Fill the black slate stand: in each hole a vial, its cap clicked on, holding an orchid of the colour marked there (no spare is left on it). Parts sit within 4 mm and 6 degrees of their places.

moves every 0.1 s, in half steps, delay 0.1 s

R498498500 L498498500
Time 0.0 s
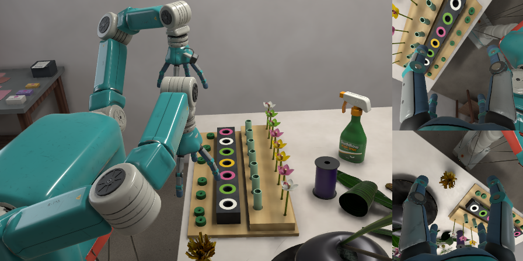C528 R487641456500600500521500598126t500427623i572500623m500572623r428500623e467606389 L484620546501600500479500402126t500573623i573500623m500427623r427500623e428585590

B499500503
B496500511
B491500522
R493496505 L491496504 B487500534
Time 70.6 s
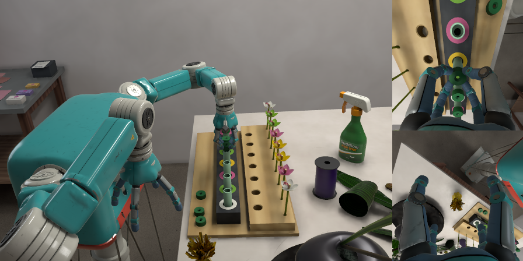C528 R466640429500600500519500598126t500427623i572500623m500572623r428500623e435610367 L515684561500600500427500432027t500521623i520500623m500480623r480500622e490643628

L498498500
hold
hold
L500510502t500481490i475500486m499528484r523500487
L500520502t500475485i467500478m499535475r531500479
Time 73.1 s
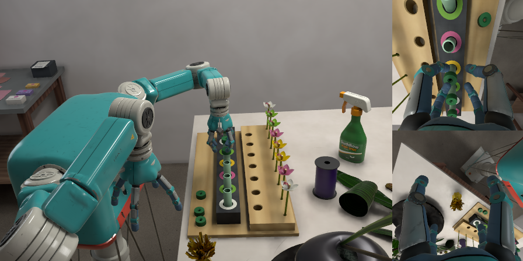C528 R466640429500600500519500598126t500427623i572500623m500572623r428500623e435610367 L509682552501600500427500431042t500528623i528500623m500472623r472500623e493642624

L439500418t500501501
L440506421e549504421
L449526429e539500427
L456552443e527520436
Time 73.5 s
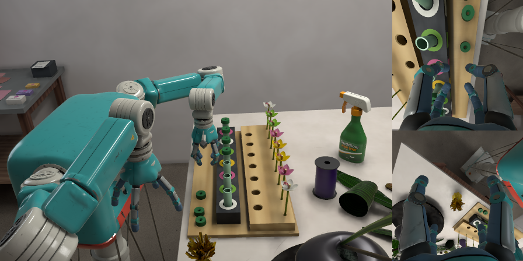C528 R466641429500600500519500598126t500427623i572500623m500572623r428500623e435610367 L496684535501600500427500432043t500529623i528500623m500472623r472500623e504642608

L473574465
L489586487
L496574499
L498554502
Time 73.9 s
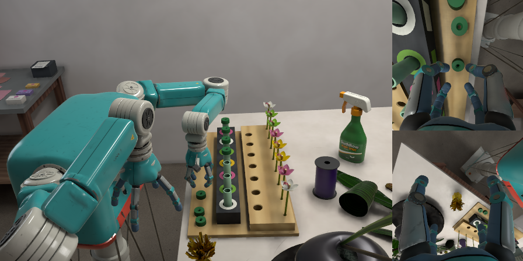C528 R466640429500600500519500598126t500427623i572500623m500572623r428500623e435610367 L491700528500600500427500432043t500529623i528500623m500472623r472500623e508650599

L498528500
hold
L500498500
hold
hold
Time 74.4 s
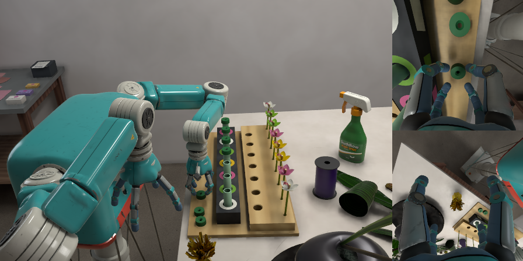C528 R466640429500600500519500598126t500427623i572500623m500572623r428500623e435610367 L491706528500600500427500432043t500529623i528500623m500472623r472500623e507655599

hold
L498516502t500494500i494500500m500505500r504500500
L497534503
L497526503t500494500i494500500m500505500r504500500
Lt500494500i494500500m500505500r504500500
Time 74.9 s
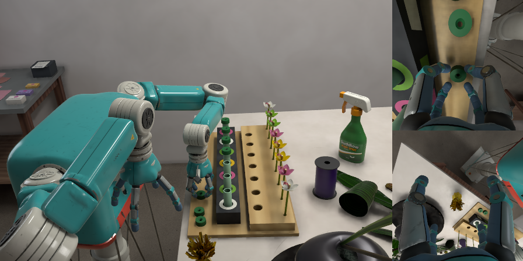C528 R466640429500600500519500598126t500427623i572500623m500572623r428500623e435610367 L491710528500600500427500432036t500525624i525500624m500475623r474500623e506657600

Lt500494500i494500500m500505500r504500500
L498494500t500494500i494500500m500505500r504500501
L498472500t500500499i499500499m500500499r505500500
L498446500t500495498i494500498m500506498r504500499
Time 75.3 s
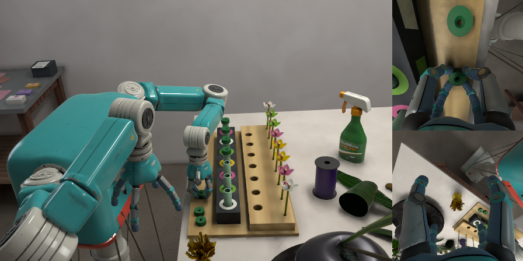C528 R466640429500600500519500598126t500427623i572500623m500572623r428500623e435610367 L491711528500600500427500432029t500520624i521500624m500478624r477500623e506658600

L498424500t500491495i488500494m500512494r509500495
L500412502t500487494i482500492m500517493r514500493
L511410507t500490496i486500494m500514495r511500495
L525416516
